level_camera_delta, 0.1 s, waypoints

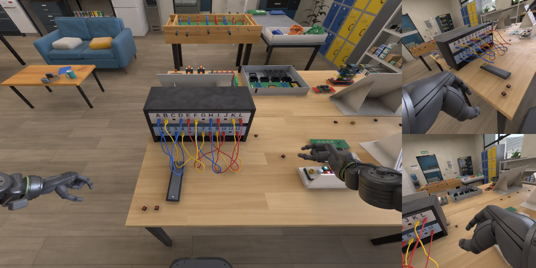R 344 438 311, -59 64 49, 65 0 76, 12, tips 13 22 105, 13 56 105, 5 36 62, -8 34 55, -18 33 50. L -383 517 205, 39 91 -16, -38 0 -93, 18, tips 13 -18 105, 13 -60 105, 5 -37 63, -8 -34 55, -18 -33 50. Base. Head 0 48. Camera 691, 0 75 67, 100 0 0

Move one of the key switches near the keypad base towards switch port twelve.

R499500500500500499501t500500500i500500500m500500500r500500500l501500499 L499501500500500500500t500500500i500500500m500500499r500500500l500500501 B500455499
